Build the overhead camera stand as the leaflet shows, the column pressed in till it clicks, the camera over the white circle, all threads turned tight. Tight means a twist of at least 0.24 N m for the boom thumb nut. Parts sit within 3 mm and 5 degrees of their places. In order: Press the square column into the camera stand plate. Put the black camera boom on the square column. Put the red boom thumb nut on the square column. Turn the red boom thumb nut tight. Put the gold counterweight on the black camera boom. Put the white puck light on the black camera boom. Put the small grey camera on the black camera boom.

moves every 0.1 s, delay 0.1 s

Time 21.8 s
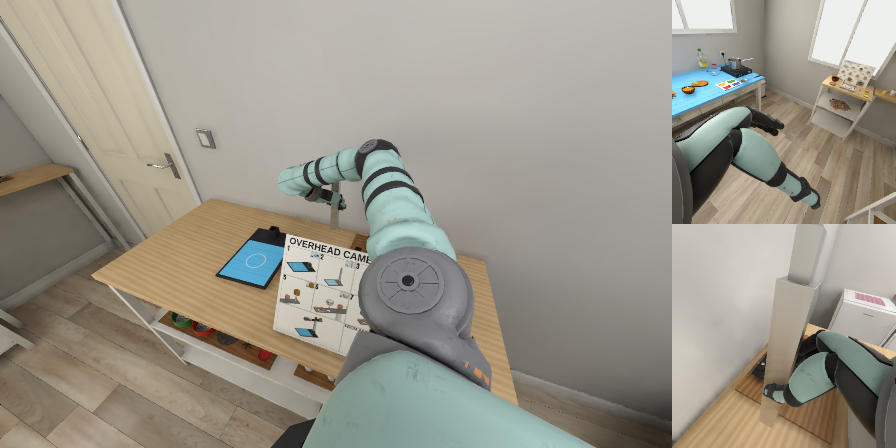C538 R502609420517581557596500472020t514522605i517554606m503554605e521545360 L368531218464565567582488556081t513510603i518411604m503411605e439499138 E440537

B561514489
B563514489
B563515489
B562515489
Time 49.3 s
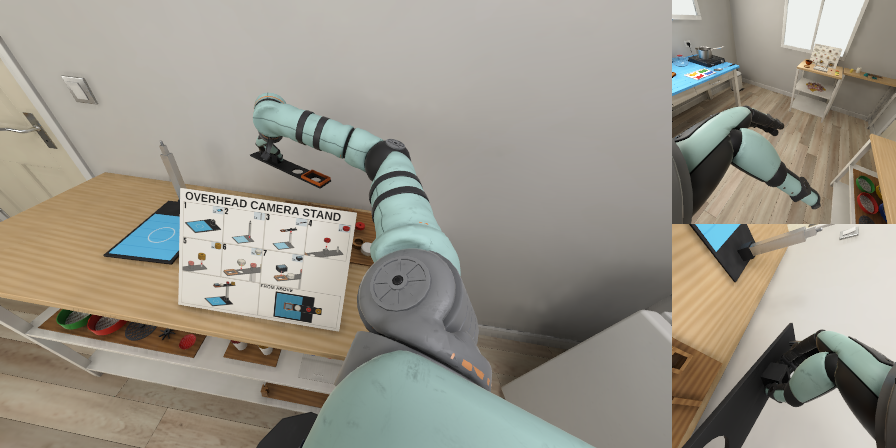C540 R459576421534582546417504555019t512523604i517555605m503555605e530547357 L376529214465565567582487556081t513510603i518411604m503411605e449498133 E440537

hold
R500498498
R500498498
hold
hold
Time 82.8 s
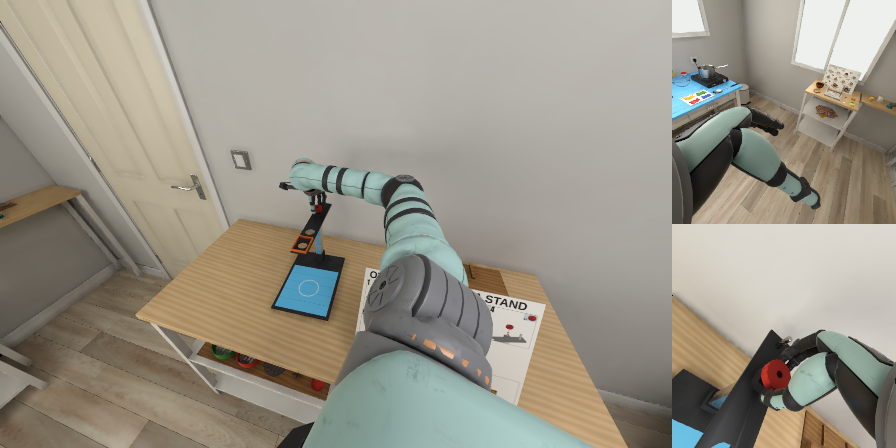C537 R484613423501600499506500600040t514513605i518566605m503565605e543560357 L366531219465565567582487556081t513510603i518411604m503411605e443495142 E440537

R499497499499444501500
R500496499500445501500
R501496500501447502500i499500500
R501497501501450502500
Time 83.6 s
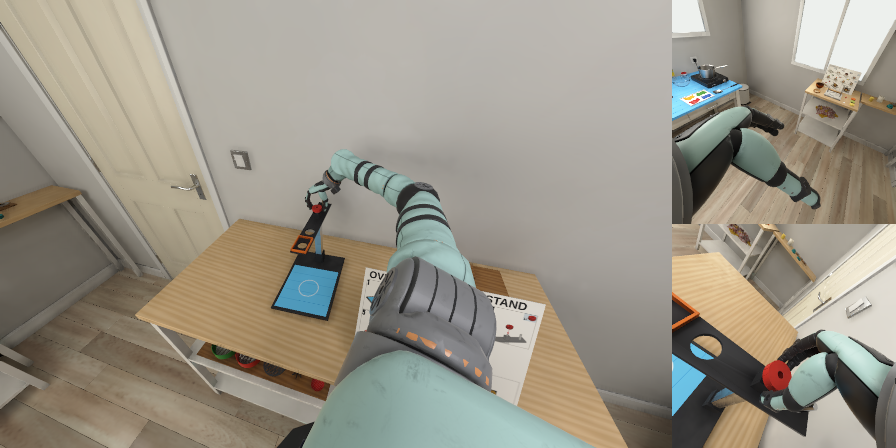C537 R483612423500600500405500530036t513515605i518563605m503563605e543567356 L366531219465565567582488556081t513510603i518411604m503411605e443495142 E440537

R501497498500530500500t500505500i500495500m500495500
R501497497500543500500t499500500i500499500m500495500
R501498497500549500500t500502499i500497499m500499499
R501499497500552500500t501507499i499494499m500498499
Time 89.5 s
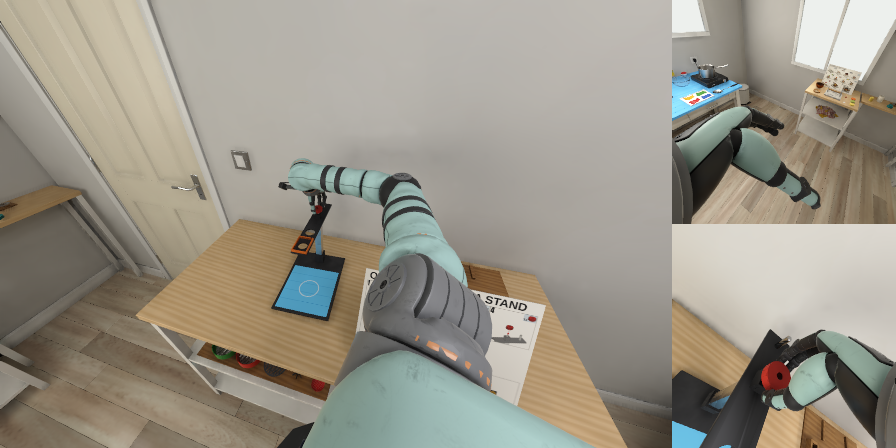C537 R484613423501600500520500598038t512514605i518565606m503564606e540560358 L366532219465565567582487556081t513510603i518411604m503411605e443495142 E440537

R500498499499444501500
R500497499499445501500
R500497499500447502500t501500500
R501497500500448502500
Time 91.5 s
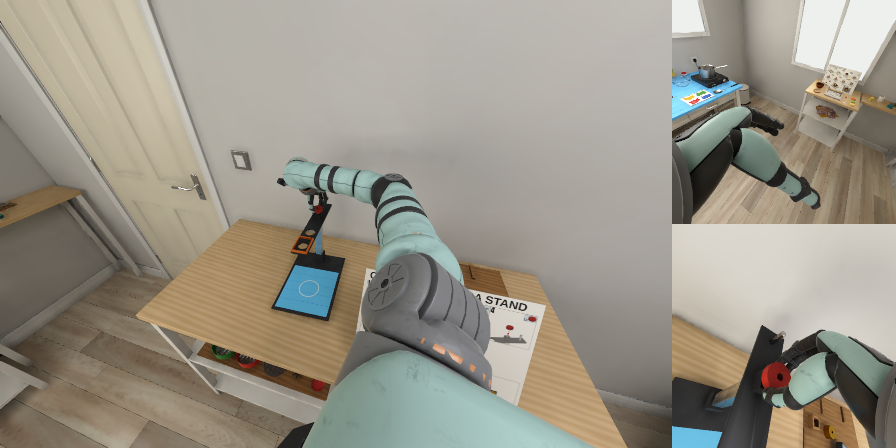C537 R484613423500600500577501563029t513518604i518560605m504560605e526564360 L367532219465565567582487556081t513510603i518411604m503411605e444495142 E440537

R500497497500532498500t500505499i500497499m500498499
R501498497500513499500t501500500i500501500m500501500
R501498498501490500500t501499500i500501500
R501498498500469500500t501498500i500502500m500501500
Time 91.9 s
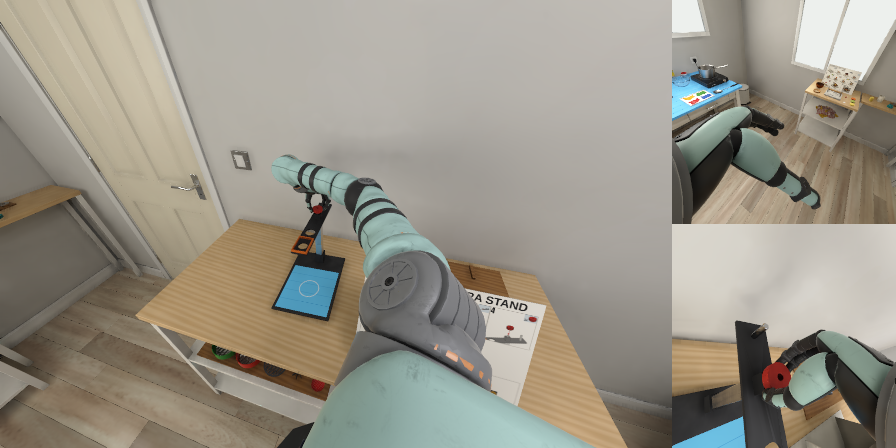C537 R484613423500600500581500559033t514516605i518562606m503561606e519565359 L367532219465565567582487556081t513510603i518411604m503411605e444495142 E440537

R501498498500456500500t500498500i500502500m500502500
R501498498500449500500t499496500i500504500m500504500
R501498498500446500500
R500498499500445501500t500498500m500503500e540478493
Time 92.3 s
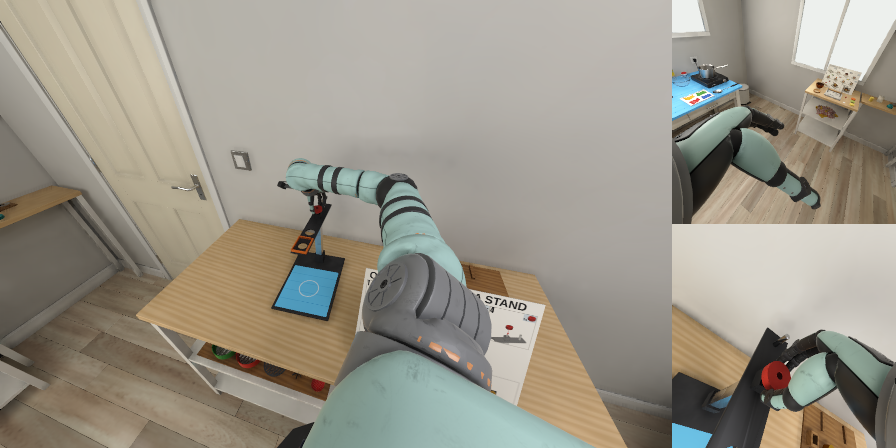C537 R483613423501600500516500599040t513513605i518565606m503565606e538560358 L366532219465565567582487556081t513510603i518411604m503411605e443495142 E440537

R500498499499444501500
R501497499499444501500
R501496499500447501500
R501496500500450502500t499500500
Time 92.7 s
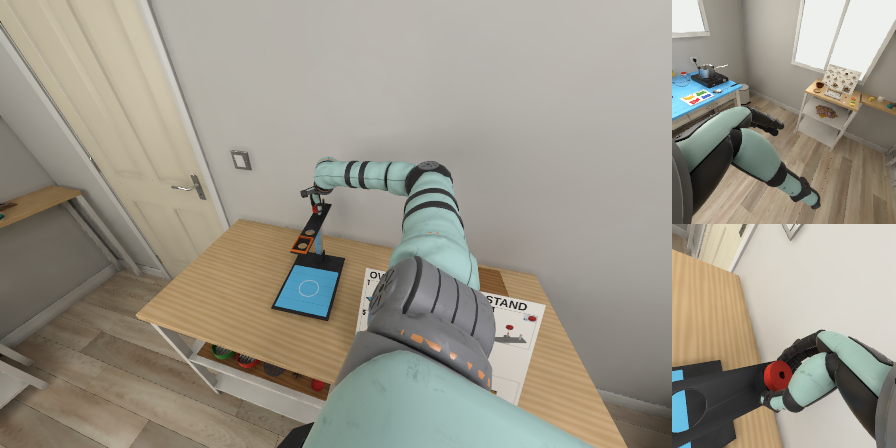C537 R484613423502600499446502584041t513513605i518566606m503566606e549554355 L366532219465565567582487556081t513510603i518411604m503411605e443495142 E440537

R501497501500452502500
R500498502500454501500
R499498500500465501500t500505500i500494500m500494500
R499498498500482501500
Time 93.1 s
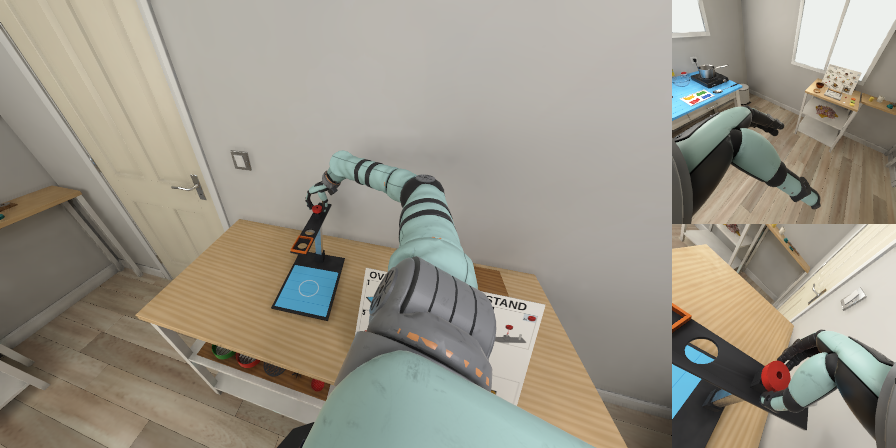C537 R483613423500600500405500531036t513515605i518563606m503563606e544564356 L366532219465565567582487556081t513510603i518411604m503411605e443495142 E440537

R500498499500505500500t500505500i500494500m500494500
R501498498500528500500t500505500i500498500m500494500
R501498497500542500500t500499500m500494500
R501498497500547500500t501502500i499496499m500498499
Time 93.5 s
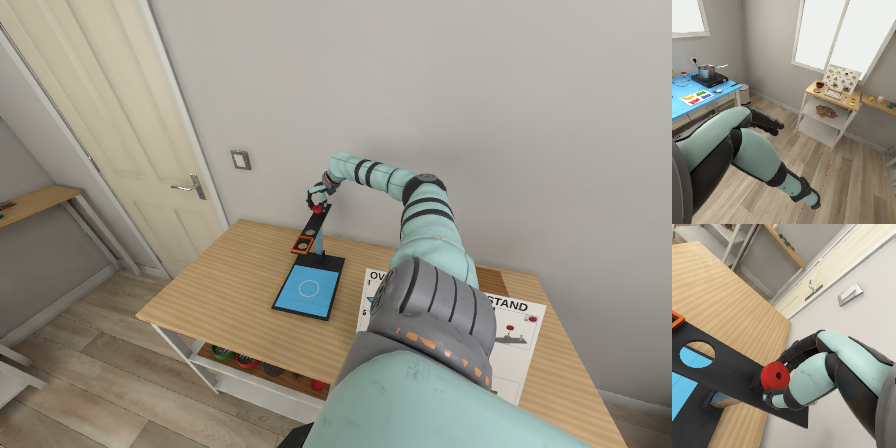C537 R484613423501600499422501563031t512517605i518561606m503559607e549558355 L366532219465565567582487556081t513510603i518411604m503411605e443495142 E440537

R500498497500549500500t502506499i499492498m500497498
R500498497501552500500t502512498i499490498m500495498
R500498499501555500500t501512497i500489497m500492497
R501497499501555500500
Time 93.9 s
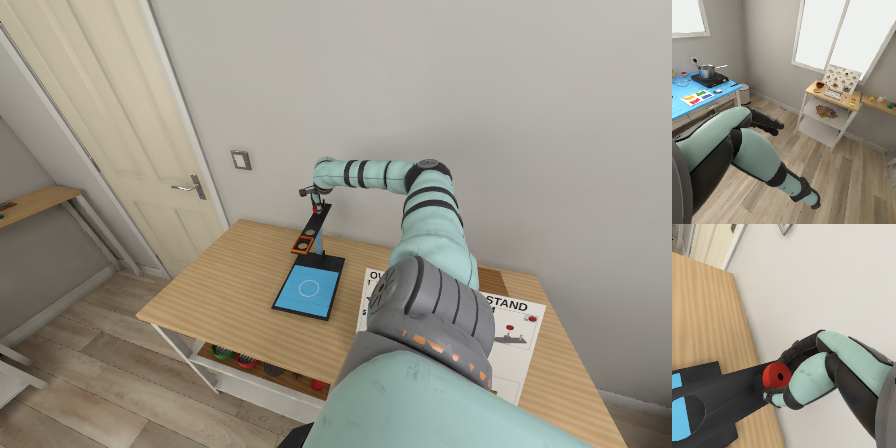C537 R484613423500600498489502599029t513518604i518560605m503560606e546555357 L366532219465565567582487556081t513510603i518411604m503411605e444495142 E440537

R501497498501555499500i499490498
R501497498501555499500i499491498m501494498
R500497498501553498500
R500497498501549498500
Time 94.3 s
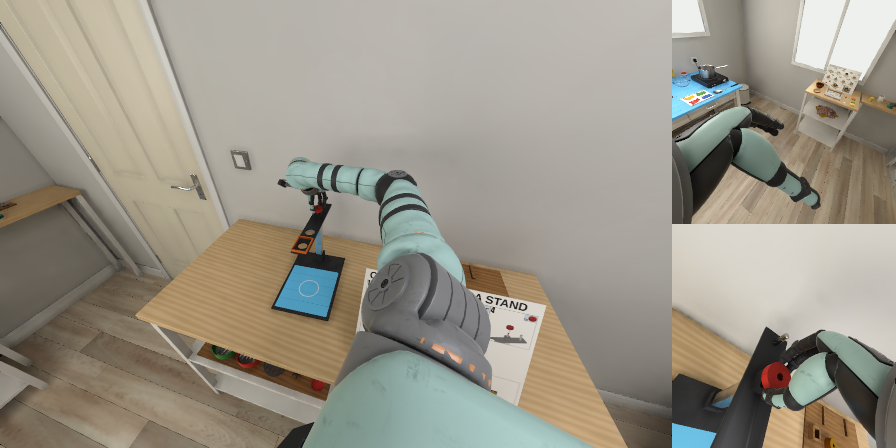C537 R484613423499600499566501575029t513517604i519559605m503559605e528562360 L366532219464565567582488556081t513510603i518411604m503411605e444495142 E440537

R500497497501539499500
R500497497501521499500
hold
hold
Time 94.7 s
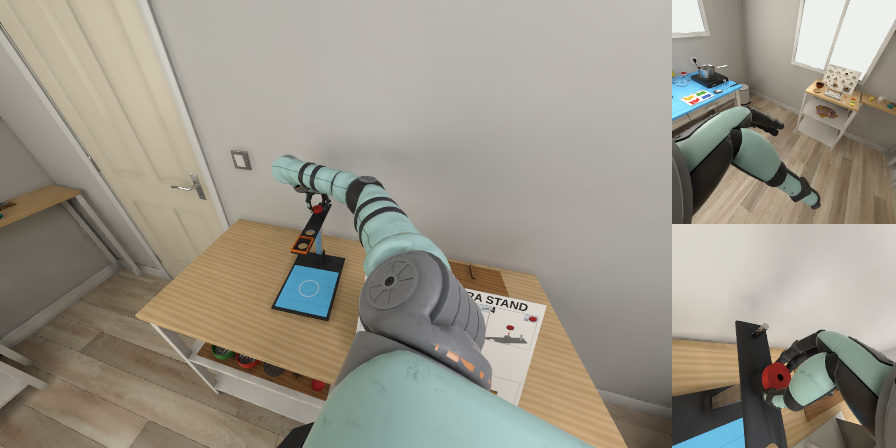C537 R484613423500600500588500547029t512517604i519559605m504559605e517564359 L367532219465565567582487556081t513510603i518411604m503411605e444495141 E440537

hold
R500497497500501500500t501507499i499495499m500497499
R500497497500498500500t500501500i500499500m500499500
R500497498500482500500t500499500i500501500m500501500
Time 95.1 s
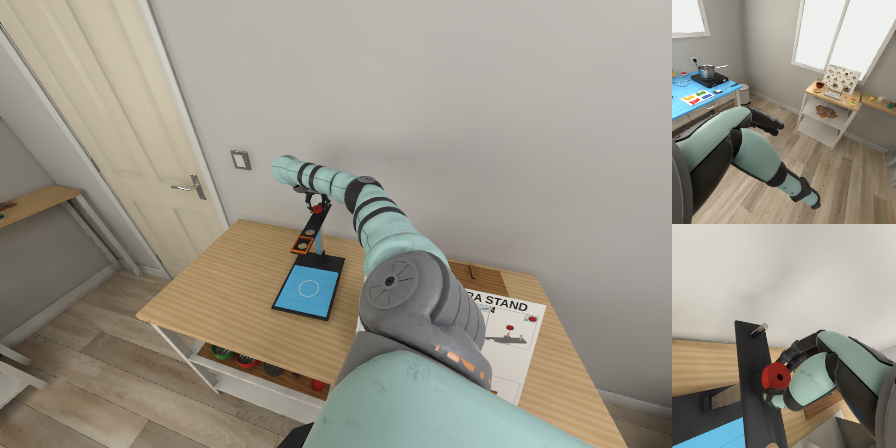C537 R484613423500600500588500548030t512517604i519560606m503560605e517564359 L366532219465565567582487556081t513510603i518411604m503411605e443495141 E440537

R500497498500464500500t500498500i500501500m500501500
R501497498500453500500t499498500i500501500m500502500
R502498498500448500500t499497500i500502500m500502500
R501498498500446501500i500503500m500503500
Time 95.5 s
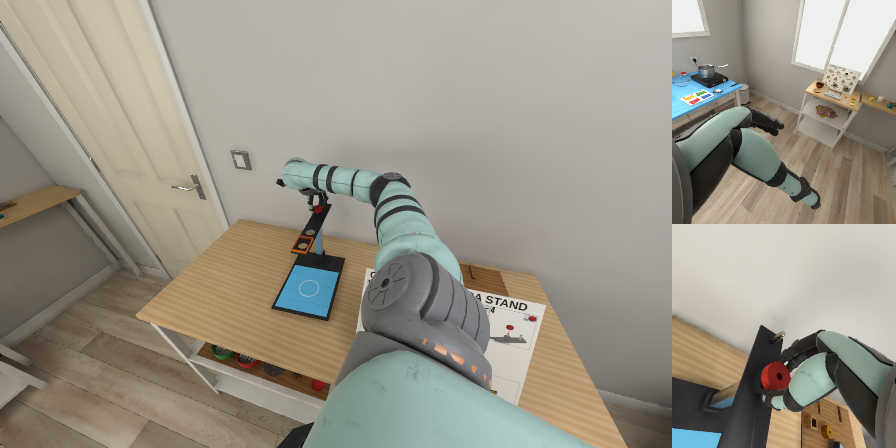C537 R484613423501600500540499592035t512515604i519563606m503562606e535560359 L367532219465565567582487556081t513510603i518411604m503411605e443495142 E440537

R500498499499445501500
R500498499499445501500
R500497499499446501500m500502500
R500497500500448501500t501500500
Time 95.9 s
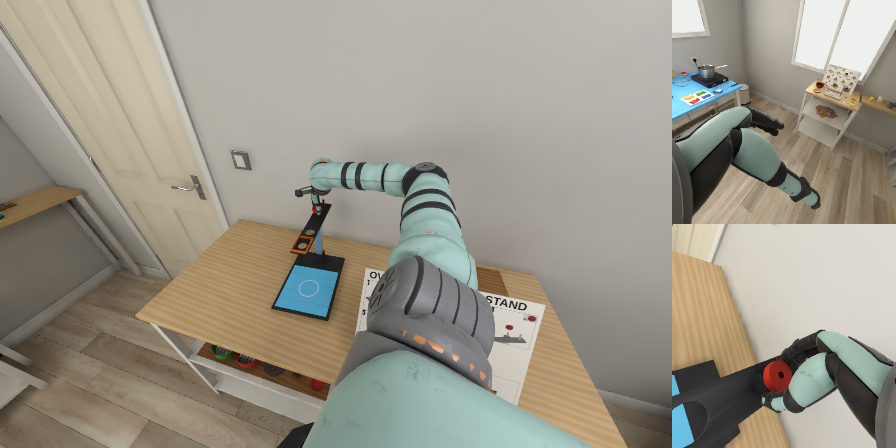C537 R483613423502600499449502586039t512513604i519565606m503565606e548554356 L366532219465565567582487556081t513510603i518411604m503411605e443495142 E440537

R501497501500450502500
R501497501500453502500i499501500
R501497501500456501500t500502500i499497499m500498499
R500498499500470501500t500505500i499494499m500494499
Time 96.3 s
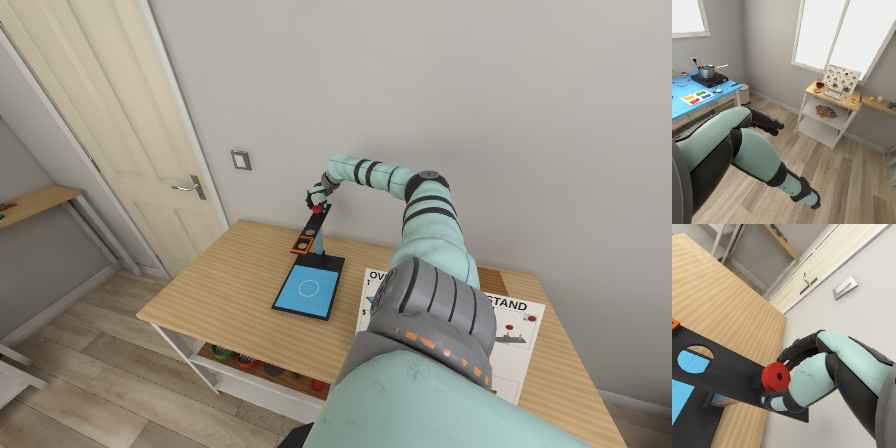C537 R483613423501600500406501535038t513514604i518564605m503564605e546562356 L366532219465565567582487556081t513510603i518411604m503411605e443495142 E440537

R499499498i500495500m500495500
R500498499500512500500t500504500i500496500m500496500
R501497498500533499500t500499500i500502500m500496500
R501498497500544500500m500495500
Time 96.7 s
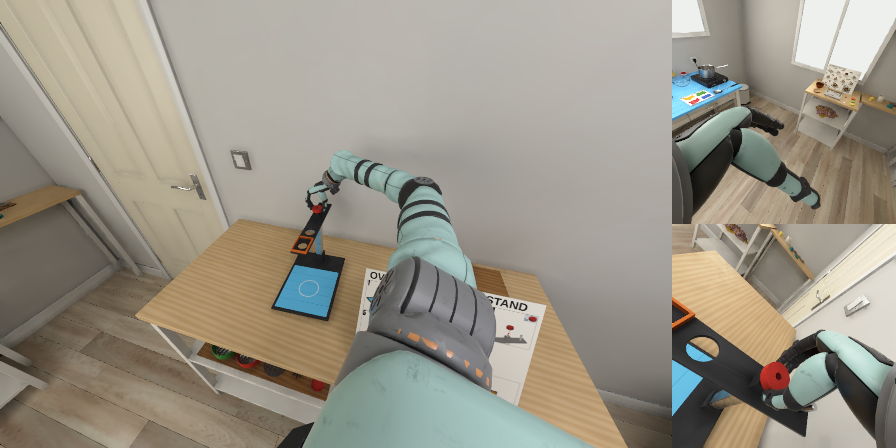C537 R484613423501600500415501552032t512516604i518562605m503560605e548560355 L366532219465565567582487556081t513510603i518411604m503411605e443495142 E440537

R501499497500548500500t501501500i500498500m501500500
R500499497500550500500t501506499i500494499m500499499
R500498499501553500500t501511498i500492499m500496498
R501498500501555500500t501512498i499491498m500494498
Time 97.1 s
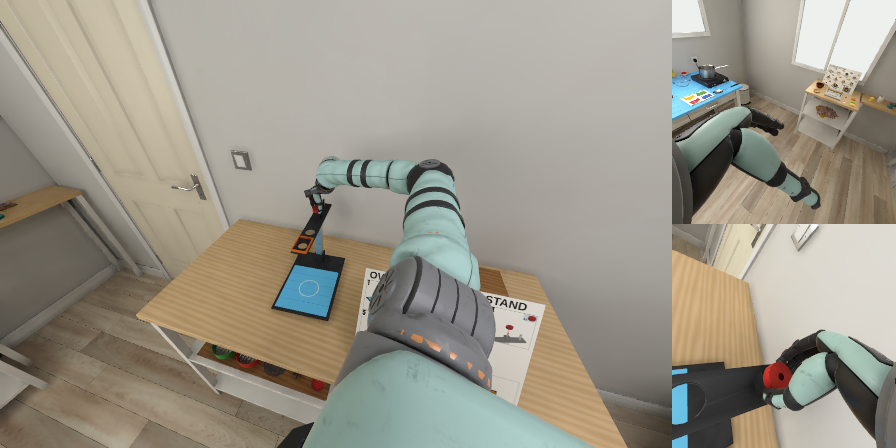C537 R483613423501600499474502597030t513519604i518561605m503562605e547554356 L366532219465565567582487556081t513510603i518411604m503411605e443495142 E440537

R501497499501555500500
R501497499501555499500
R502497499501555498500
R501497498501553498500
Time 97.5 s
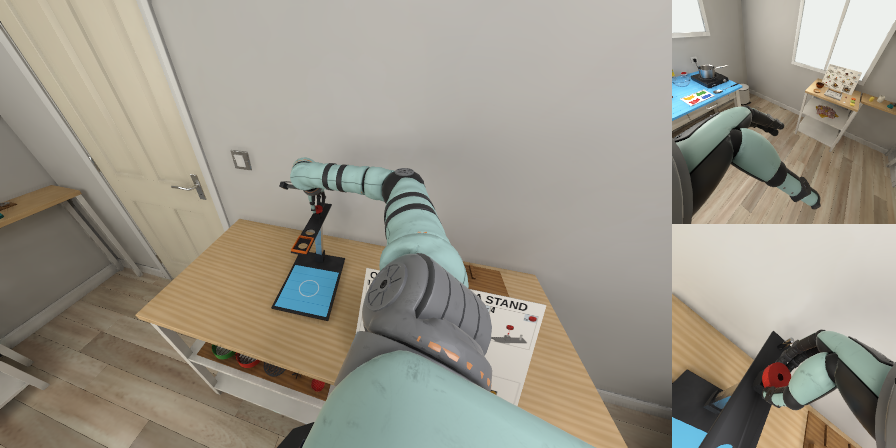C537 R484613423499600499563501578029t514518604i518560605m504560605e532561359 L367532219464565567582487556081t513510603i518411604m503411605e444495142 E440537

R501497498501548498500t499511498
R501497497500534499500t500505499i500497500m500498500
R501497497500515499500t501500500i500501500m500501500
R501498497500492499500t501499500i500501500
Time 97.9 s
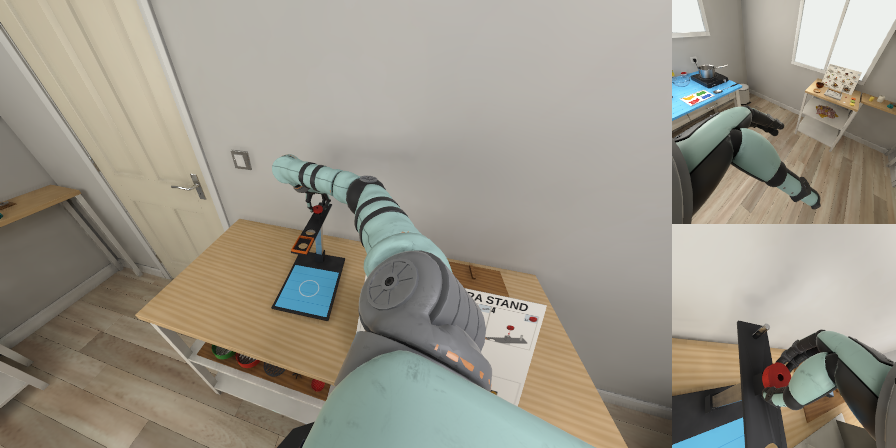C537 R484613423500600499589500547031t513518604i518561605m504561606e517564359 L367532219465565567582487556081t513510603i518411604m503411605e444495141 E440537

R502498497500471500500t500498500i500502500m500502500
R502498498500456500500t500498500i500502500m500502500e545490500
R501498499500449500500t499497500i500503500m500503500
R500498499500446501500i500502500
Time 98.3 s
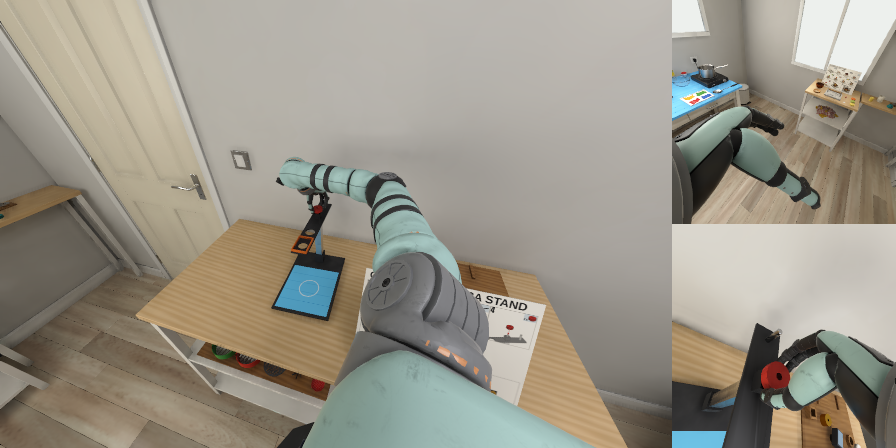C537 R484613423501600500548500588036t514515604i518563605m504564605e533560360 L367532219465565567582487556081t513510603i518411604m503411605e443495142 E440537

R500498499500444501500m500502500
R500497498500444501500
R500497498499445501500i500501500
R500497499499446501500t499499500
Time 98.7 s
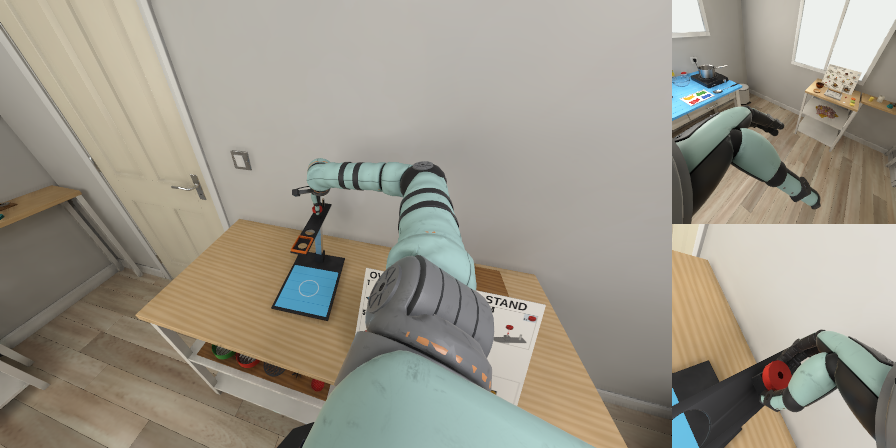C537 R483613423502600499457502590039t513514605i518565605m504565605e548553356 L366532219465565567582487556081t513510603i518411604m503411605e443495142 E440537

R500496500500449501500
R501496501501451502500
R500497501500453502500
R500498500500463502500t500505500i500495500m500495500
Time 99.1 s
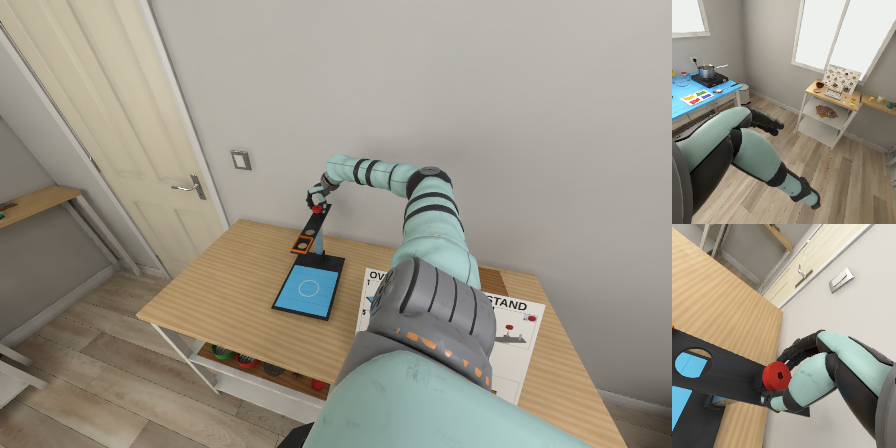C537 R483613423501600500408501539040t513513605i518565605m504565605e546560356 L366532219465565567582487556081t513510603i518411604m503411605e443495142 E440537

R499499499500481501500
R499498499500503500500t500505500i500495500m500495500
R500497498500525499500t500505500i500495500m500495500
R501497497500541499500t500500499i499500500m500495500
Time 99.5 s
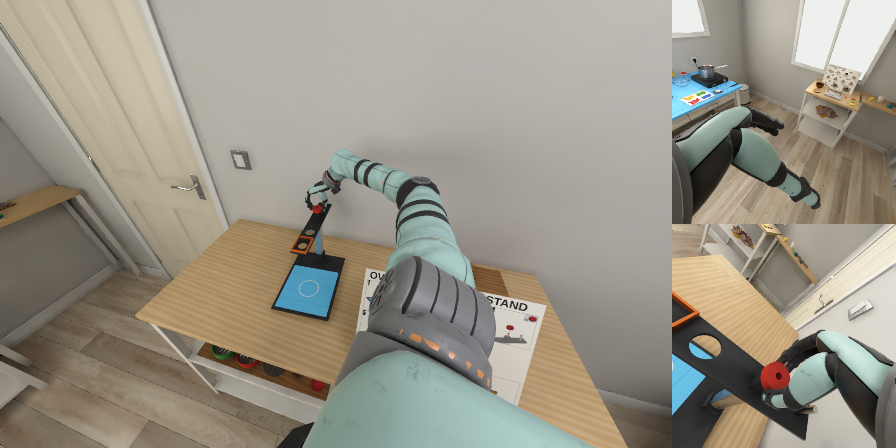C537 R484613423502600499416502554031t512517605i518561606m503560606e547560356 L366532219465565567582487556081t513510603i518411604m503411605e443495142 E440537

R501498497500547500500t501501500i499499500m500499500
R500498496500549501500t502506499i499496499m500498499
R500499497501552500500t501511498i500492498m500496498
R501498499501554500500t501512498i500490498m500494498
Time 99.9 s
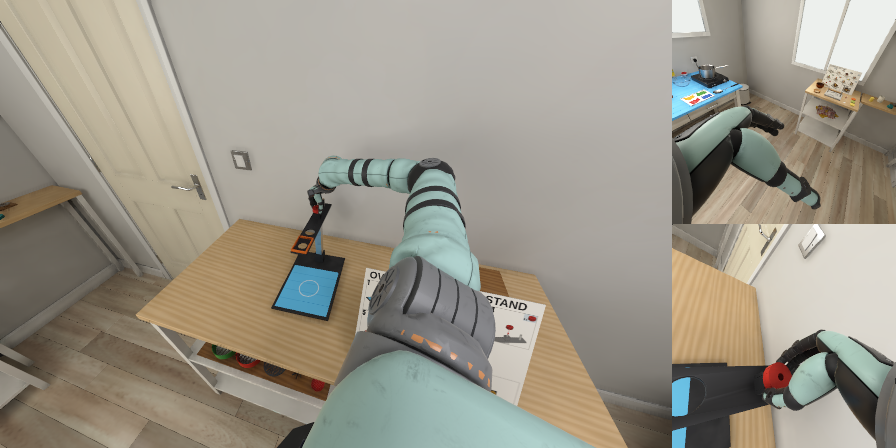C537 R483613423501600498467502594030t513519604i518561605m503562606e548552356 L366532219465565567582487556081t513510603i518411604m503411605e443495142 E440537

R501497500501555500500m500493498
R501498499501555499500
R501497499501555498500
R501497498501554498500m501495498
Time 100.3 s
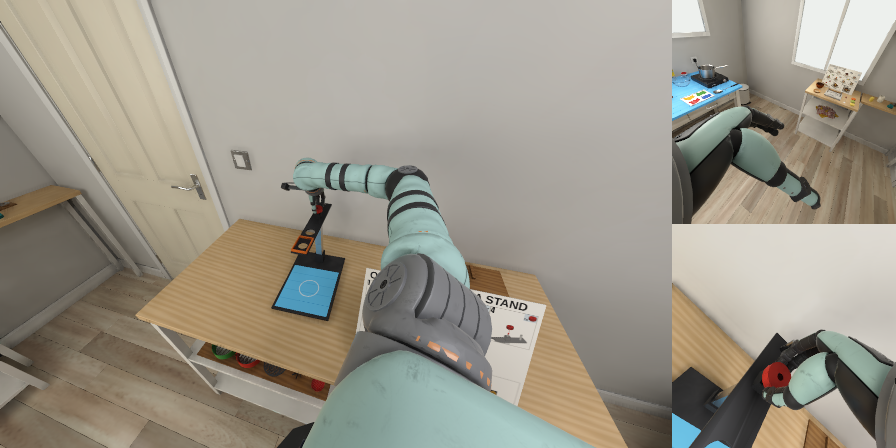C537 R484613423499600499548501588029t513518604i519560605m503560605e533560359 L366532219464565567582487556081t513510603i518411604m503411605e444495142 E440537

R501497498501550498500t500512497m501496499
R501497497501541499500
R501497497501522499500
hold
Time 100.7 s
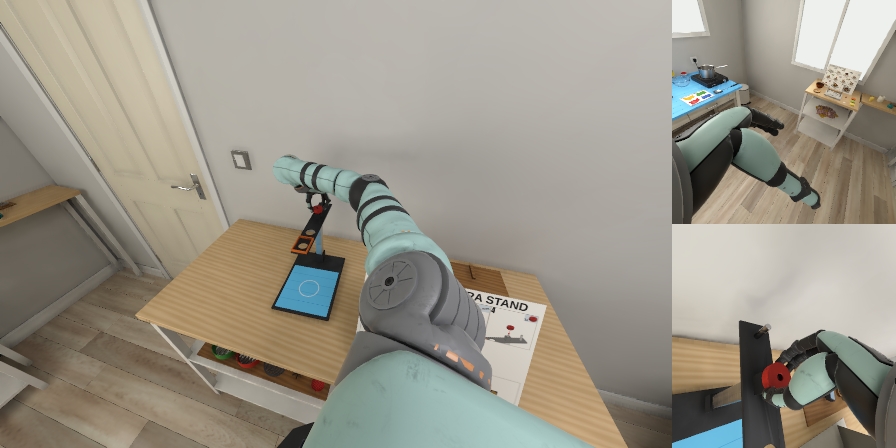C537 R484613423500600500588500547029t513518604i519560605m504560606e518563359 L367532219465565567582487556081t513510603i518411604m503411605e444495141 E440537

R501497497500501499500t501511498i499493499
Rt501508499i499495499m500497499
Rt501510498i498493498m500496499
Rt500507499i499495499m500498499
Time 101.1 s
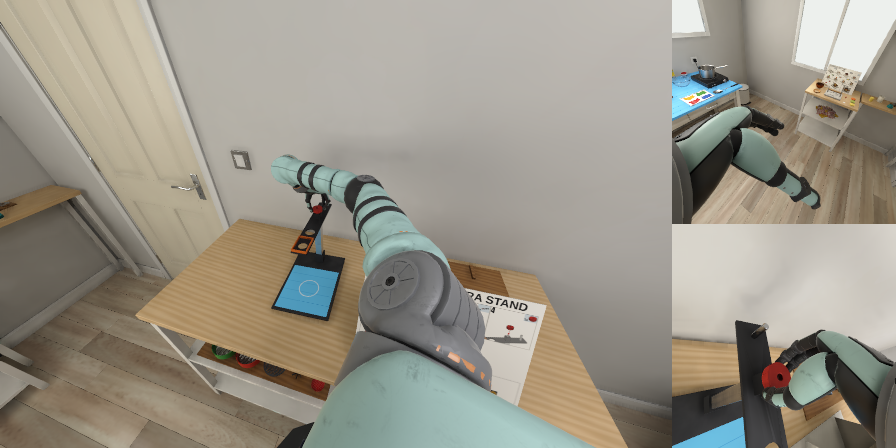C537 R484613423501600500588500547030t513518604i518560605m503560606e516563359 L367532219465565567582487556081t513510603i518411604m503411605e444495141 E440537

R500498497500501500500t500502500i500499500m500499500
R501498497500496500500t500499500i501501500m500501500
R501498498500478500500t500498500i500501500m500501500
R501498498500461500500t499498500i500502500m500502500
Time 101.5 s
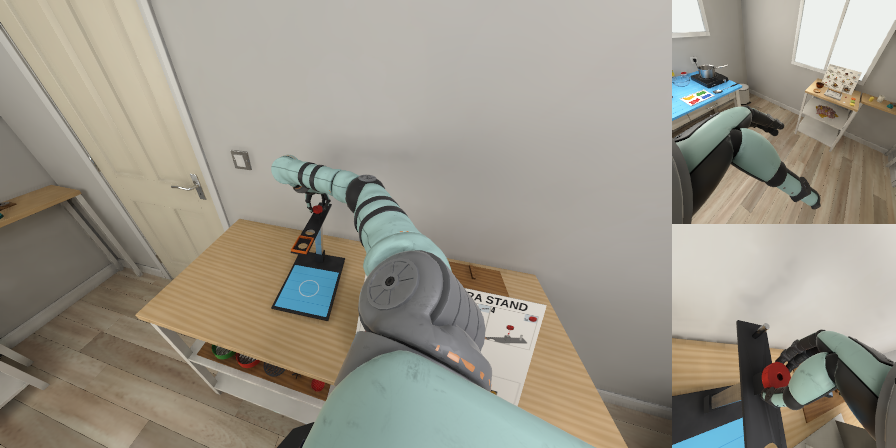C537 R484613423501600500576499565033t513516605i519562606m503562606e521563360 L367532219465565567582487556081t513510603i518411604m503411605e444495142 E440537

R501498498500451501500t499497500i500502500m500503500e549486498
R501498499500447501500t500496500i500504500m500504500
R501497499500445501500t500497500
R500498499499445501500t500499500
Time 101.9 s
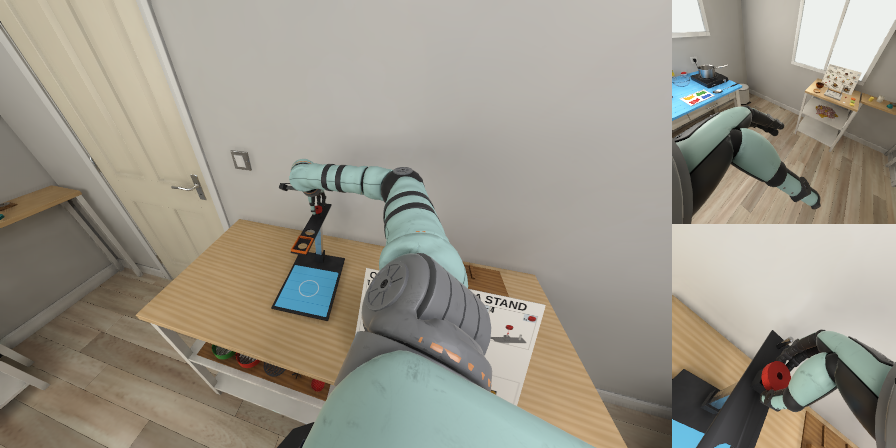C537 R483613423501600500505500600040t513513605i519566606m503565606e540557358 L366532219465565567582487556081t513510603i518411604m503411605e443495142 E440537

R500498498499445501500i499501500
R500497498499445501500i499500500
R500496500500448501500
R500496502501451502500
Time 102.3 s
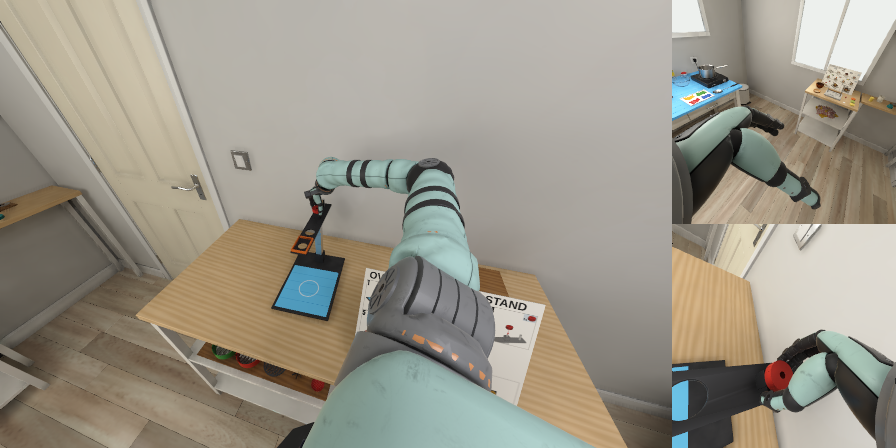C537 R483613423502600499438502579040t513513605i518566606m503566606e549553356 L366532219465565567582487556081t513510603i518411604m503411605e443495142 E440537

R501497501500453502500e493531502
R501498500500457501500t500503500i500496500m500496499
R500499499500473501500t500505500i500494500m500494499
R499498499500493501500t500505500i500494500
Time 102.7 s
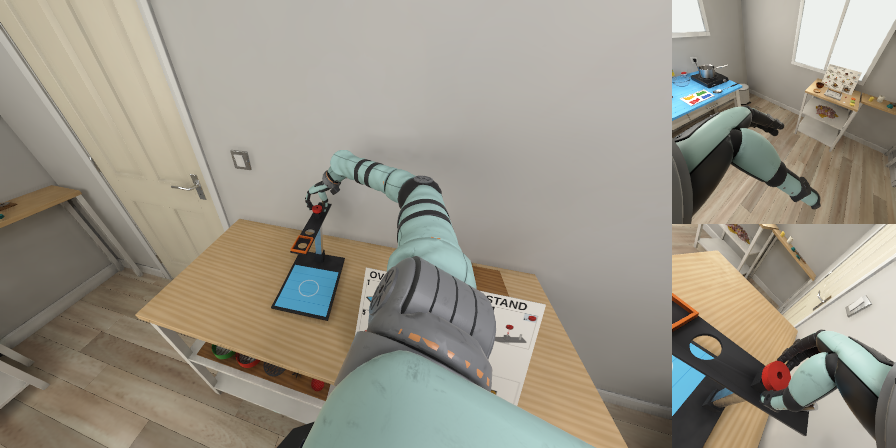C537 R484613423501600500405501531035t513515605i518563606m503563605e544564356 L366531219465565567582487556081t513510603i518411604m503411605e443495142 E440537

R500498498500517500500t500505500i500494500m500495500
R501497498500536499500t500499500i500499500m500495500
R501497497500545500500t500501499i500497499m500501500
R501498497500549500500t501505499i499494499m500499500
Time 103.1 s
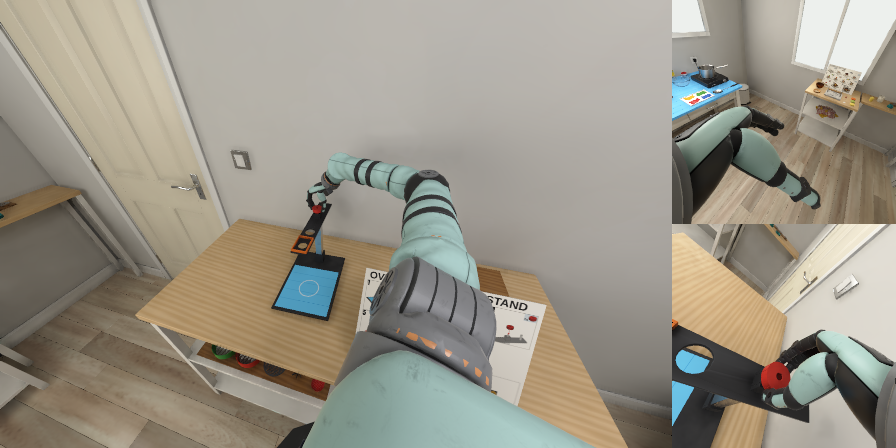C537 R484613423501600499428502569032t513516605i518561606m503560606e549555355 L366532219465565567582487556081t513510603i518411604m503411605e443495142 E440537

R501499498500551500500t501510498i499491498m500497499
R501498499501553500500t501512498i499489498m500494499
R501498499502555500500m500494498
R501498499502556499500
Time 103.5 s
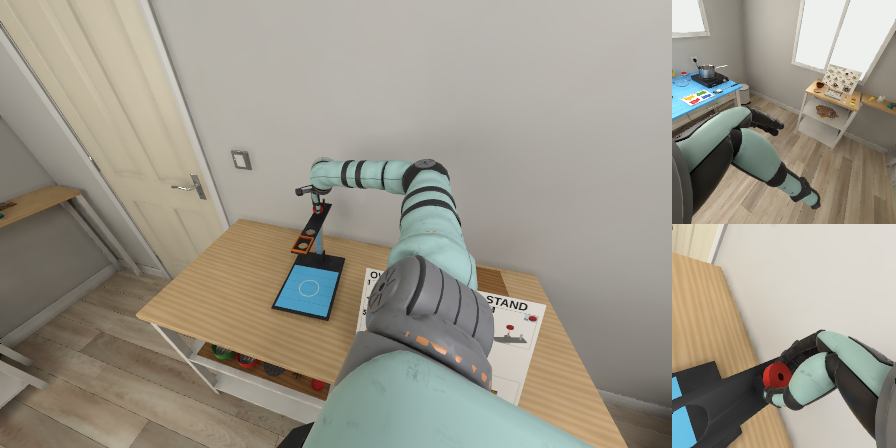C537 R484613423500600499510501600029t513519604i519560606m503560605e544555357 L366532219465565567582487556081t513510603i518411604m503411605e444495142 E440537

R502498499501555499500
R501498499501555499500m501496499
R501498498501552499500t499511498
R501497498500546498500t499510498i499492498m501497499
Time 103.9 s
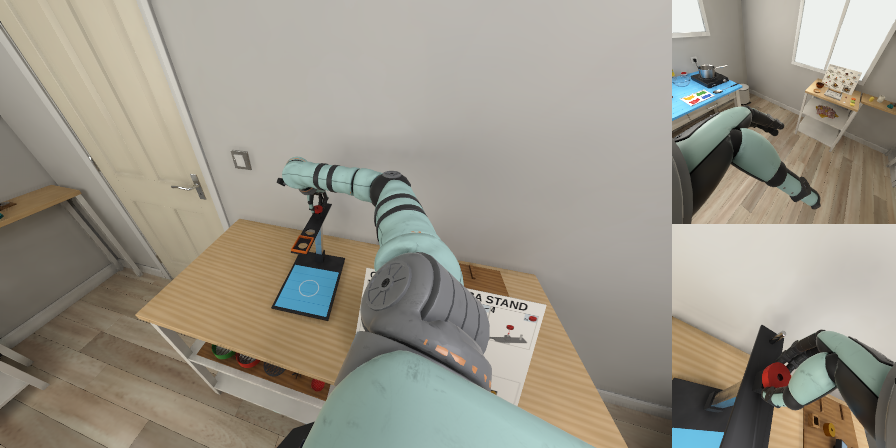C537 R484613423499600500573501569029t514518604i519560606m503560605e525562360 L367532219465565567582487556081t513510603i518411604m503411605e444495142 E440537

R501497497500530498500t500504499i500497499m500499499
R501498497t501500500i500501500m499500500
R501498497501488500500t501499500i500501500m499501500
R501498497500467500500t501498500i500502500m500502500
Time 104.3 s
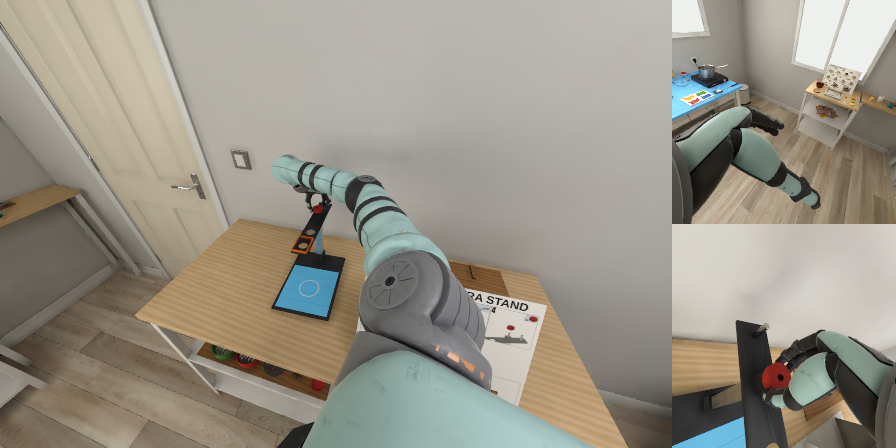C537 R484613423500600500584500555032t514517604i519562606m503561605e520563360 L367532219465565567582487556081t513510603i518411604m503411605e444495141 E440537

R502498498500455500500t500497500i500502500m500502500
R501498499500449500500t500496500i500504500m500504500
R500498499500446501500e545480494
R499498499499445501500t500499500i499503500
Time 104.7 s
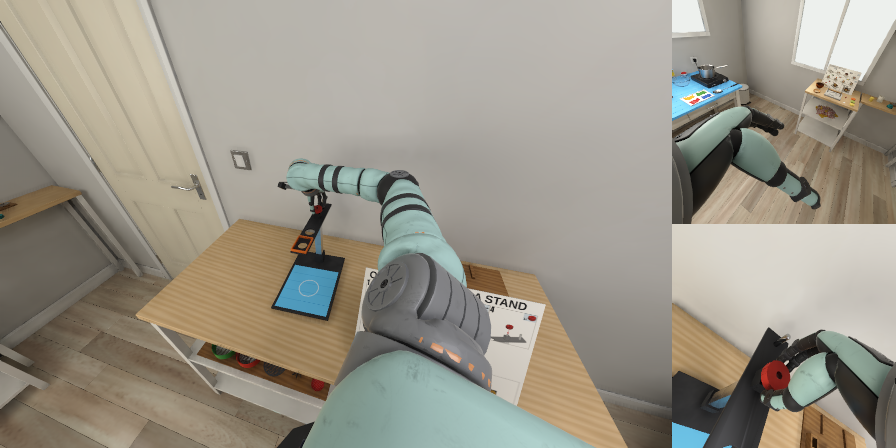C537 R484613423501600500514500599040t514513604i519566606m503565605e539557359 L366531219465565567582487556081t513510603i518411604m503411605e443494142 E440537

R500497499499444501500t499500500i499501500
R500496499499445501500m501501500
R501496499500447502500
R501496501500450502500i500499500
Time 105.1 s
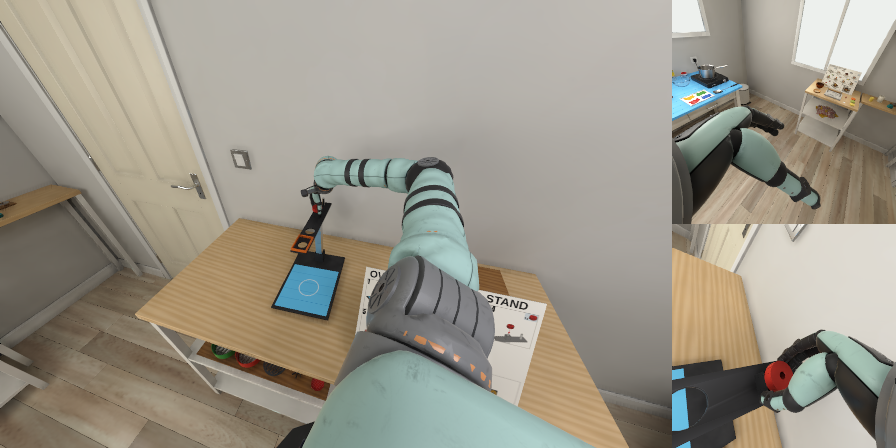C537 R484612422502600499444502583040t513513604i518566606m503566605e549552355 L366531219465565567582487556081t513510603i518411604m503411605e443495142 E440537

R501497502500452501500
R500498501500454502500i500498500m500499500
R500498500500466502500t500505500i500494500m500495500
R500498499500484501500
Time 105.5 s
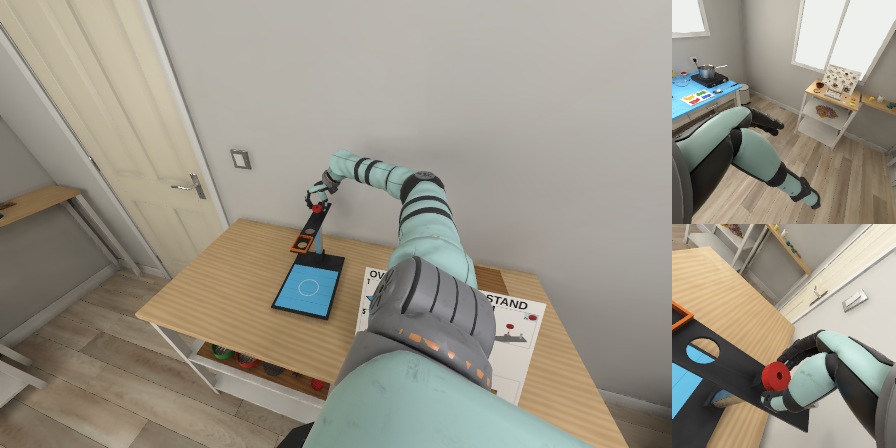C537 R484612423500600500405500530035t513515604i518563606m504563605e544562356 L366531219465565567582487556081t513510603i518411604m503411605e443495142 E440537

R500498498500508500500t500505500i500493500m500495500
R501497498500530499500t500499500i500499499m500495500
R501498497500543499500m500495500
R501498497501548500500t500501500i500497499m500499500
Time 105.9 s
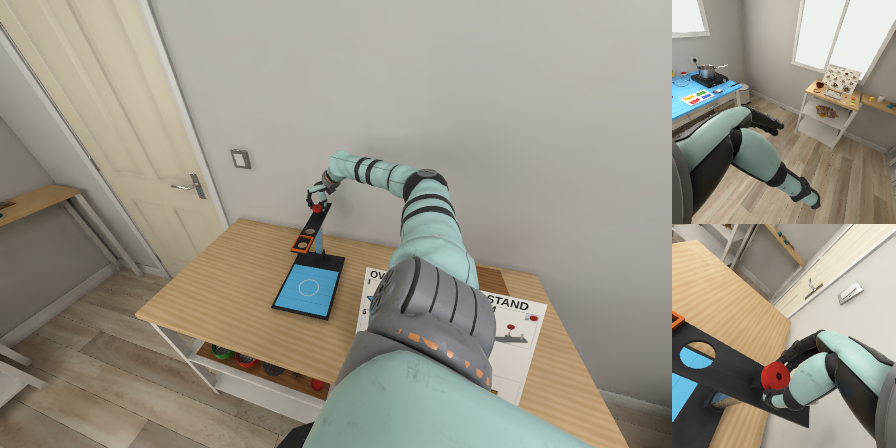C537 R484612423502600499423502564033t513515605i518561605m504560606e549555356 L366531219465565567582487556081t513510603i518411604m503411605e444495142 E440537

R500498497501550500500t500506499i499493499m500498499
R500499498500552500500t501510498i499490499m500496498
R501498500501555500500t501512498i499489498m500493498
R502498499502556500500
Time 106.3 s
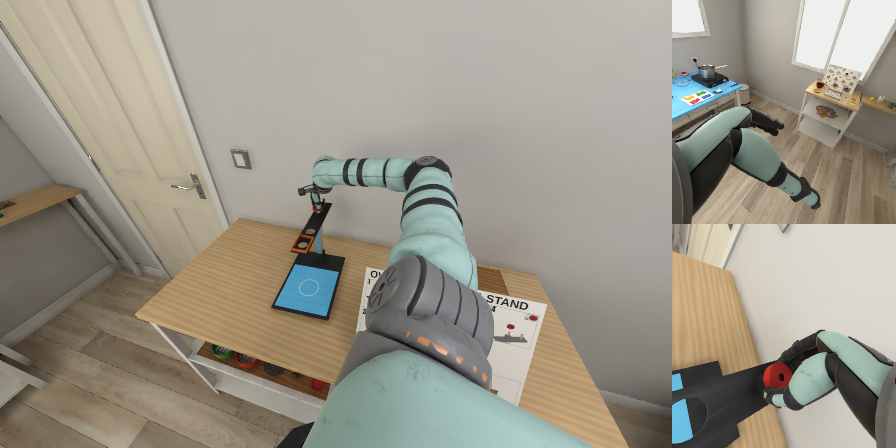C537 R484612423500600498491502600029t513518604i518560606m504561605e545553357 L366531219465565567582487556081t513510603i518411604m503411605e444495142 E440537

R502498498502555499500
R502498498501555499500m500495499
R501498498501553499500t499511498
R501497498500549498500
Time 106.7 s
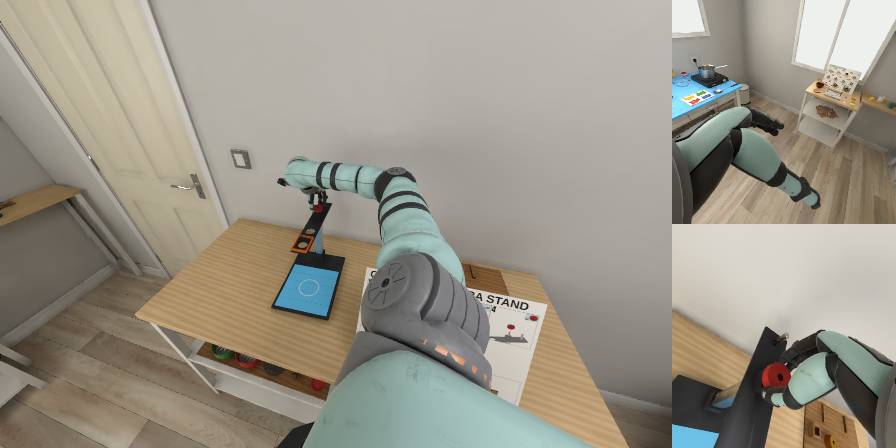C537 R484612423499600499567501574029t514518604i518559605m504560606e528561360 L367531219465565567582487556081t513510603i518411604m503411605e444495141 E440537

R501497497500537498500
R501497496501518498500
R501497496501505499500
hold
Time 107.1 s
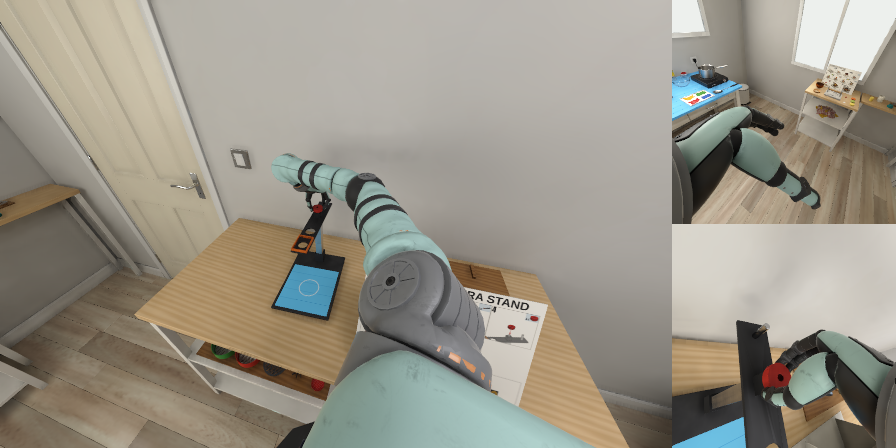C537 R484612423500600500588500547029t514518605i518559605m504560606e517562359 L367531219465565567582488556081t513510603i518411604m503411605e444495141 E440537

hold
R501497497500500500500t498512497
hold
hold
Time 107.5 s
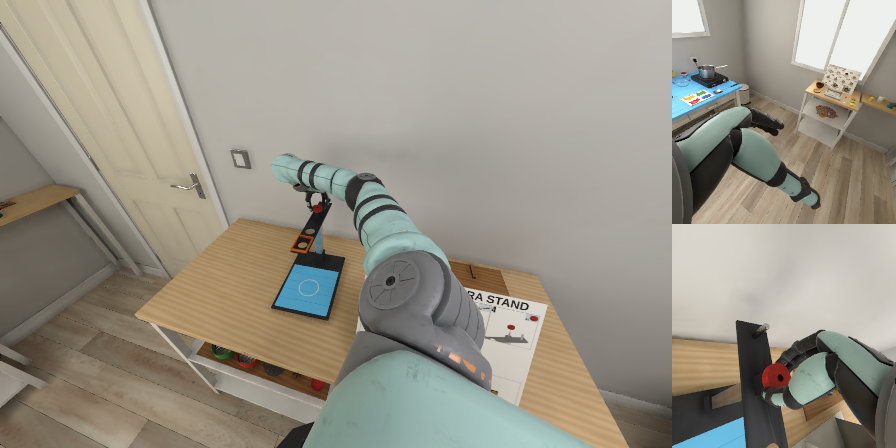C537 R484612423500600499588500547029t514518604i518559605m504560606e517562359 L367531219465565567582487556081t513510603i518411604m503411605e444495141 E440537

hold
R500497497501501500500t498508499i500494499m500497499
R500498497501499500500t500502500i500499500m500499500
R500498497500485500500t500499500i500501500m500501500
R500498497500468500500t500499500i500501500m500501500
